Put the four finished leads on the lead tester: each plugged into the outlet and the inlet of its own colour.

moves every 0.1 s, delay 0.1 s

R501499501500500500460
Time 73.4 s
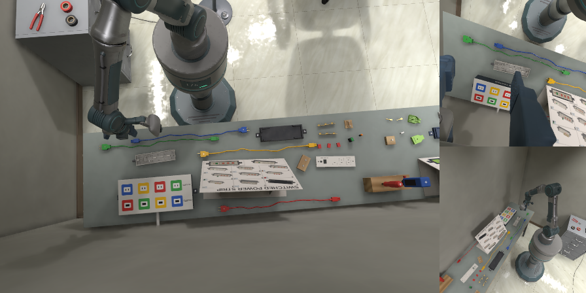C582 R414755302500600500599500511090e448628364

R511504502501504497460
R527513502502510492460
R541523503504517487460
R548529502506523484472
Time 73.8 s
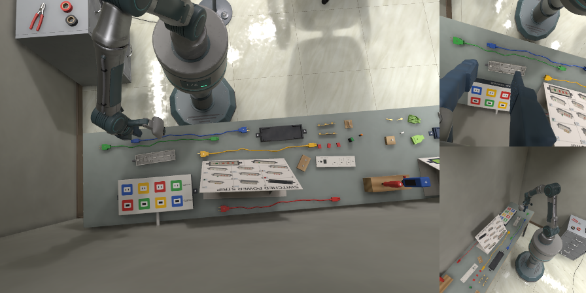C582 R423760302510600502600490499050e447630361

R550532503508526483500
R550532503509527483500
R550531504511526483500
R550531503512526484500
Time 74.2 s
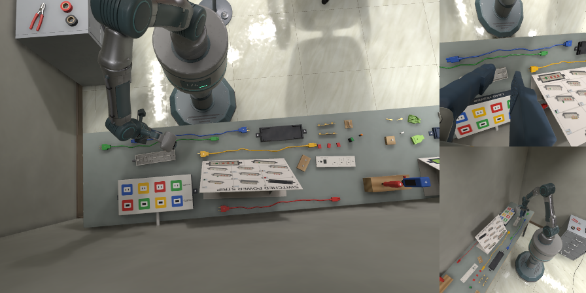C582 R442773303533594507588472461033e444637350

R550531502513526484500
R549531503514526485500
R548531503516526486500
R547532503517525487500
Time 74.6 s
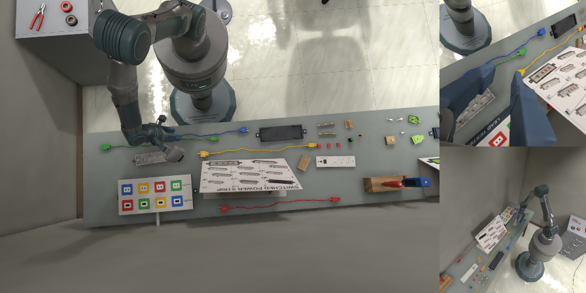C582 R461786303554583509561468428033e442648337

R547533502518525488500
R545534502518525489500
R542536502519525490500
R537538502519524491500
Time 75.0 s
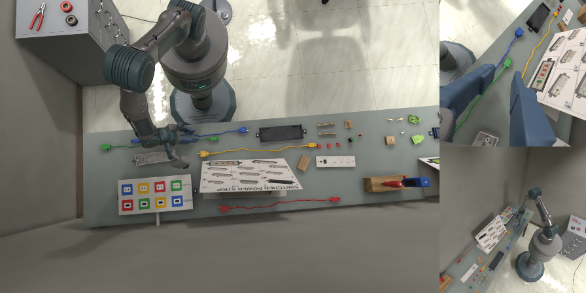C582 R481802304571570507524486404033e442663324

R530538502516520492500
R521534502512514495500
R512524502507508497500
R506511501
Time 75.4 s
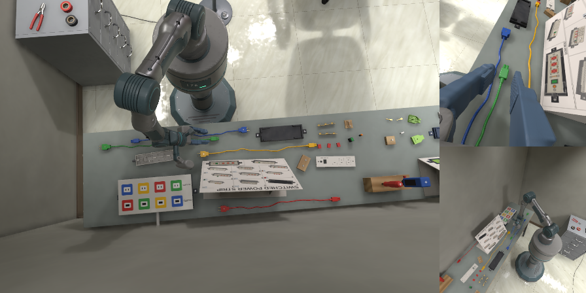C582 R488813304576564505507500400033e442679315

R502502501
hold
hold
hold
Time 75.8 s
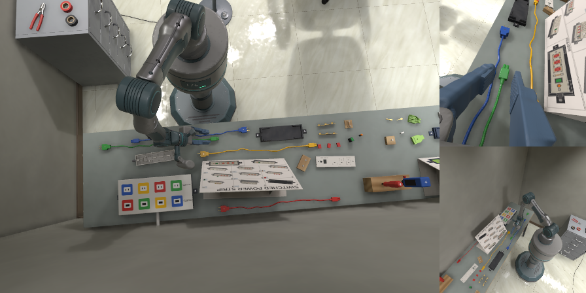C582 R488814304577564505507500400033e442679315

hold
hold
R501498502
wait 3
R505512501501499500500
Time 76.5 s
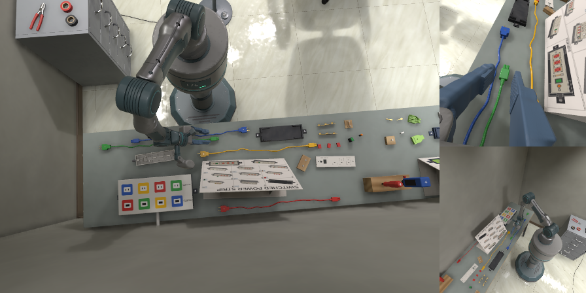C582 R488814304577564505507500400033e442679315

R510524502
R516525505
R517514506
R513507506
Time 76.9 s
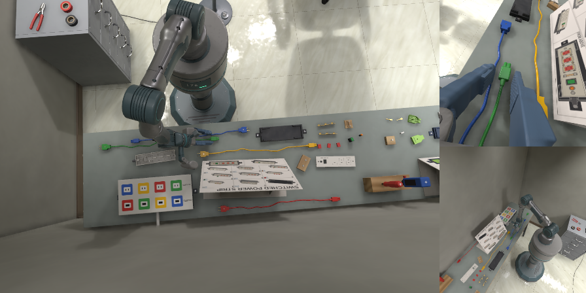C582 R494823305577564506508501400033e446687311

R507505503
hold
hold
R501500500500499500479
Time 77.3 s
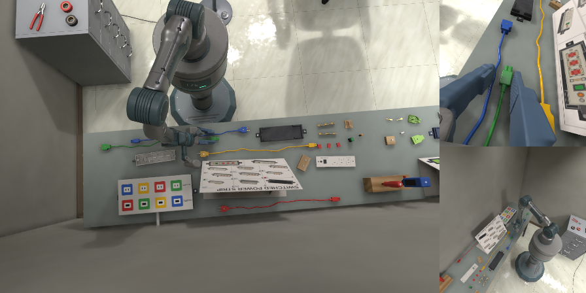C582 R495824306577564506508501400033e447688310

hold
hold
hold
hold
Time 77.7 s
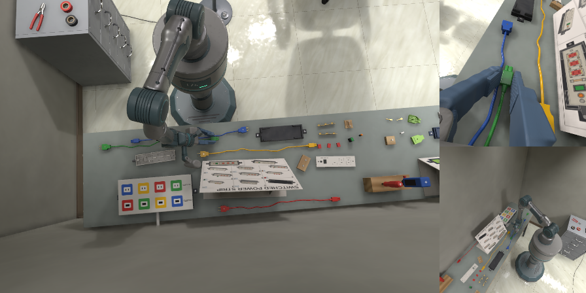C582 R495824306577564507509501400020e447688310

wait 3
R499488500
R496475500500500500500
R493461501
R492459501
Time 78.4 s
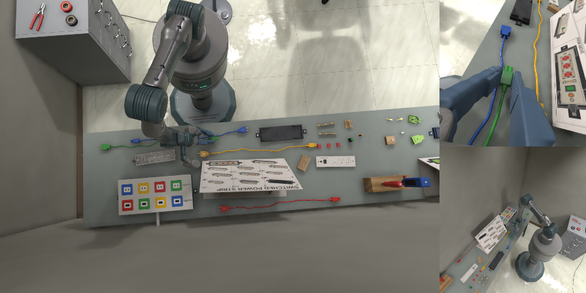C582 R493815305577564507508501400020e446681313

R495471501
hold
hold
hold
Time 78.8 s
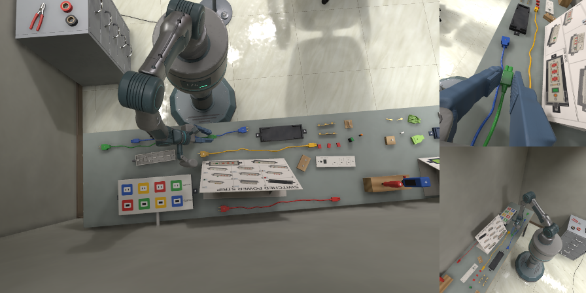C582 R492808305577564507509501400020e446674316

hold
R496481500494499502500
R492463499487497503500
R488447498479495506500
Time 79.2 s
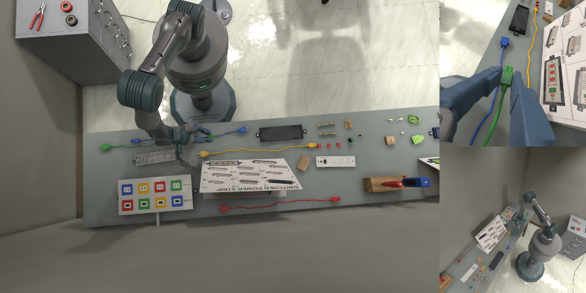C582 R490802305575566503510493401020e446667320

R486443497474493507500
R483442492471493510500
R479446487471493511500
R474452480472493513500
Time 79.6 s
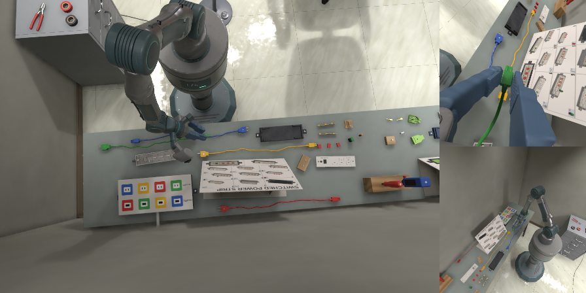C582 R483780302566573483522459412020e449643340

R468459474473493514500
R463467466473493515500
R458475460474493517500
R455484454476492519500
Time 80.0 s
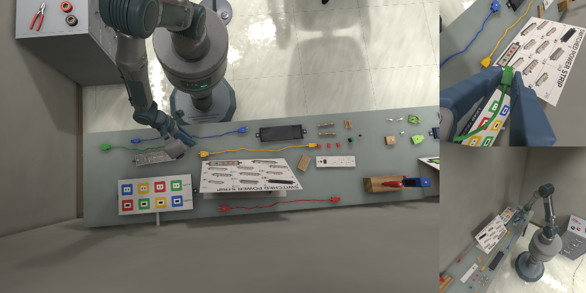C582 R468766289554575462542437435020e449633353

R453491451478492520500
R453496450480492521500
R452498450481491522500
R453499451482491523500
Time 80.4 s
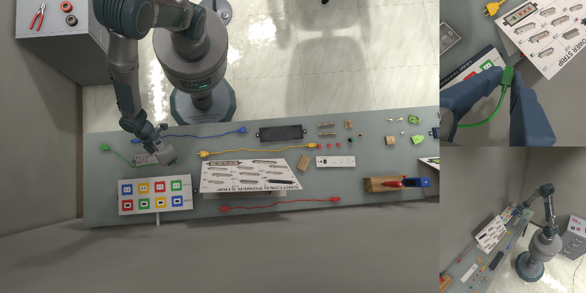C582 R449764269538575446567437460020e445636351

R453500451483491523500
R454503451485491523500
R454509451487490524500
R457520454490490523500
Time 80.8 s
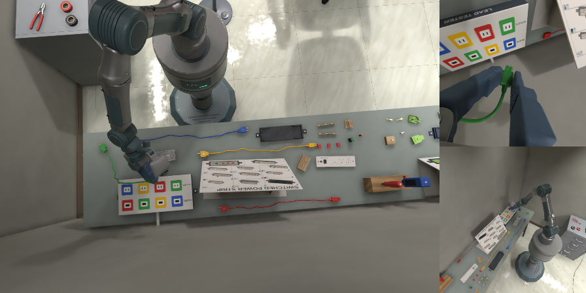C582 R430766249523573436588456483020e440643343

R461531458493490523500
R468543465495490522500
R475551472498489521500
R483555481500490517500
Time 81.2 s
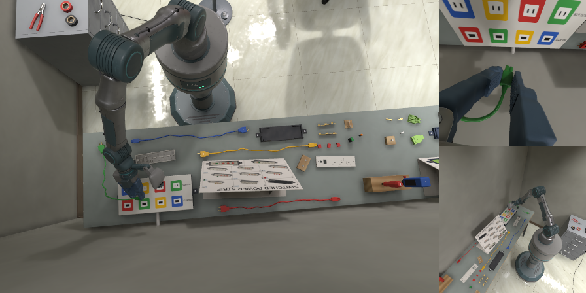C582 R416781234512574434599484500020e434659330

R489553487501491514500
R494546493501494509500
R497536496502497505500
R500520499501499502500
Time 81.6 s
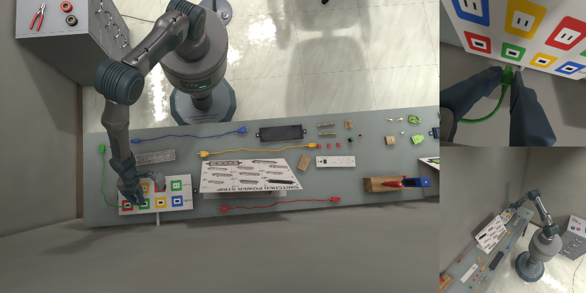C582 R412800230508577436600497509020e431674322

R501507501
R502500502
hold
hold
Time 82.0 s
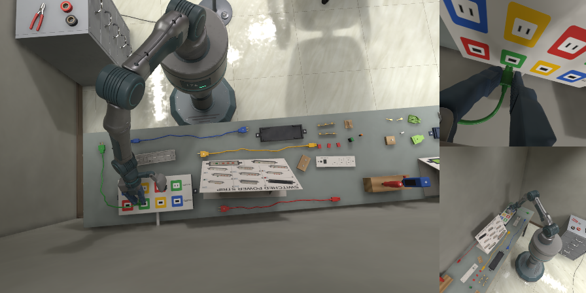C582 R412802230507577436600498509020e431675321

hold
hold
hold
R502505499500499501500
R503511498
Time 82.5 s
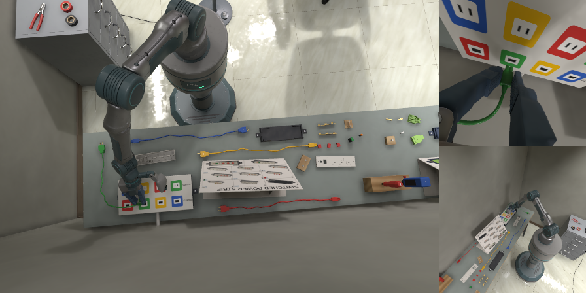C582 R412803229507577436600498509020e431676321

R503513498499499501500
R502510500
R501508502
R501509502
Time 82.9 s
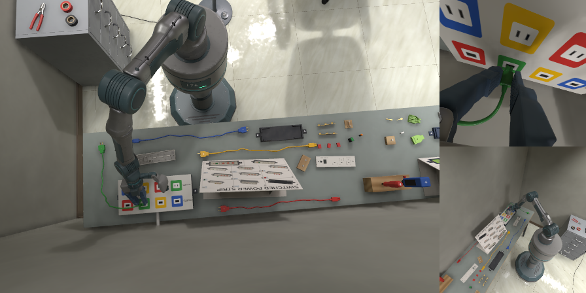C582 R413808229508576436599499511020e430680319

hold
R501506501
hold
hold
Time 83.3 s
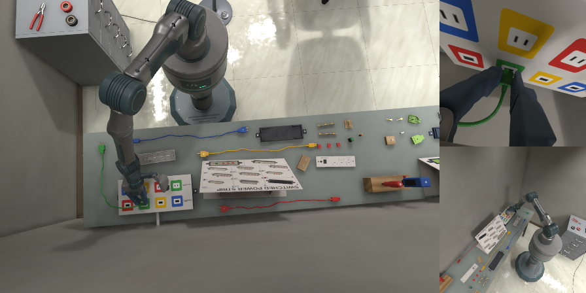C582 R413809229507576436599499510020e430682318

R501506501
R500512502
R500517502
R500519502
R501521502
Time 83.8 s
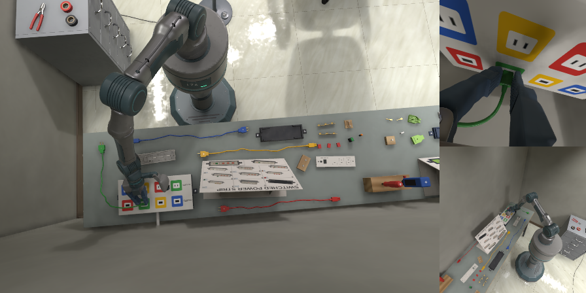C582 R413811229507575434599499511020e429684318

R501523502
R501517502
R501511502
R501504502
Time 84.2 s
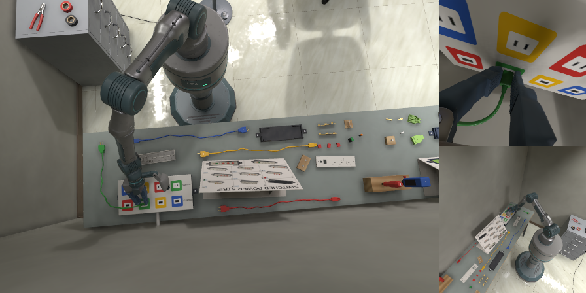C582 R413811228507574434599500511020e429684318

R501498502
R501497502
hold
R500497503
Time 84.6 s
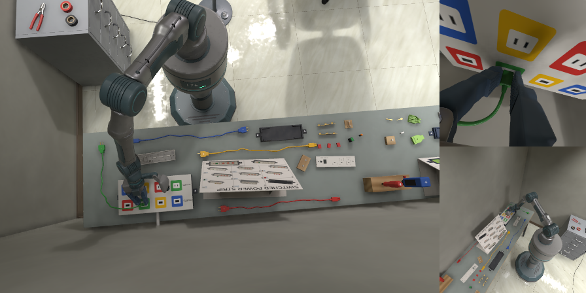C582 R413811228507576436599499510020e430683318

hold
hold
R501498502
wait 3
R501498501
hold
hold
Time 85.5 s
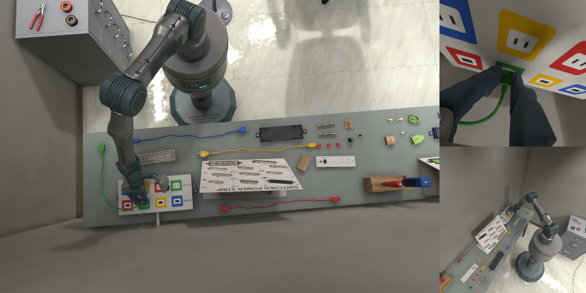C582 R413811228507576436599499510020e430683318

hold
R501498502500500500513
hold
hold
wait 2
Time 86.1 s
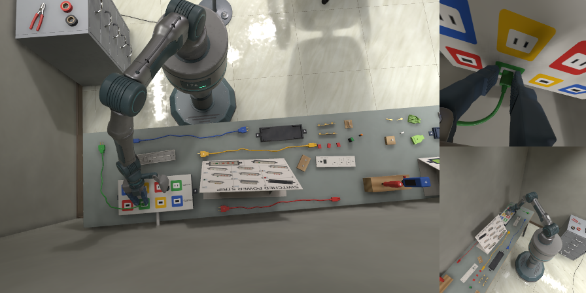C582 R413811228508576436599499510033e430683318

R501499501
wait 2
R499486513501500499508
R496474526501500497500
R486468537501498491500
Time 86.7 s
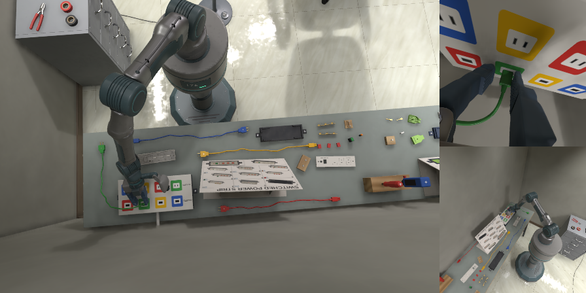C582 R412806232509577437599497510033e429677321

R477475543502495486500
R467483544504491483500
R463490544507489484500
R460496543512488487500
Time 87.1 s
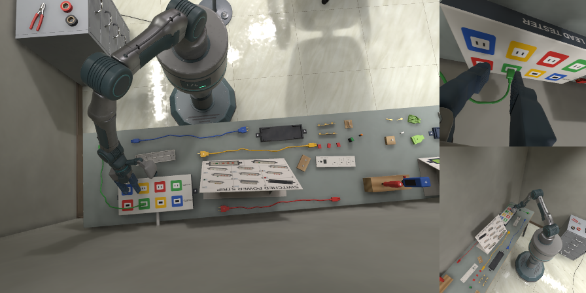C582 R403799247527575440596480518041e415674332

R459500542517487491500
R458503541523487496500
R457505541527488501500
R458506539530490507500
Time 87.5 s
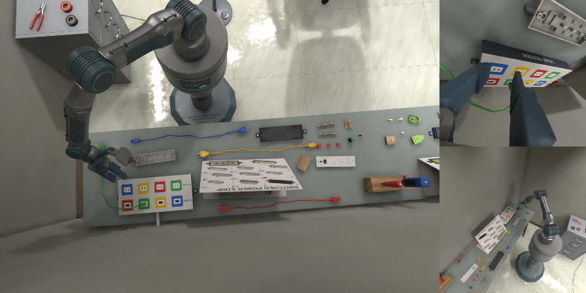C582 R386800262544583466589464527041e404682336

R460506537530492511500
R464506533530495514500
R467507531529497516500
R470508528529498518500
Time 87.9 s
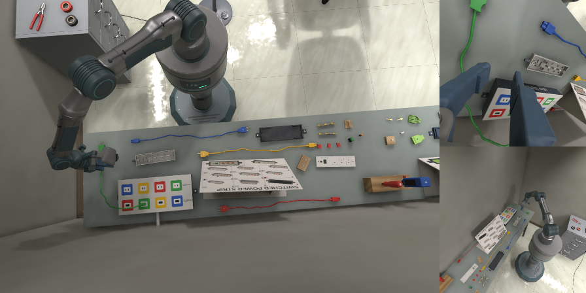C582 R371802276533594505592466520041e404693332

R472510527528499519500
R475514525527500521500
R479518523525500521500
R485522519521500519500
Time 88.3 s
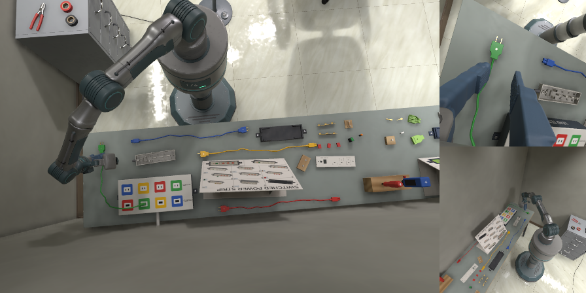C582 R359808286510591540598485511041e407708325

R492524515516500516500
R497517509509499510500
R500506504504499504500
hold
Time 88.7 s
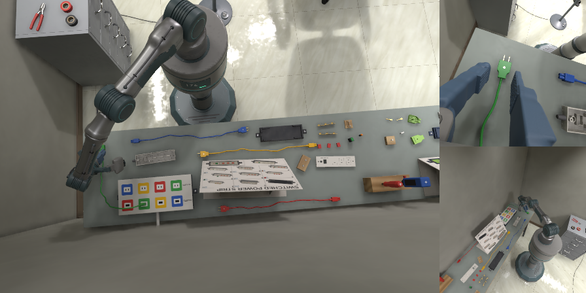C582 R356816290494582557599500510041e410720322

hold
R502499502
hold
hold
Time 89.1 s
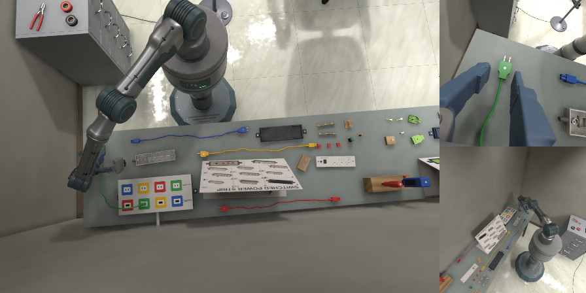C582 R356816291494582557599500510041e410720322

R500510504
R499520508500499500500
R497521514500498500500
R496511516
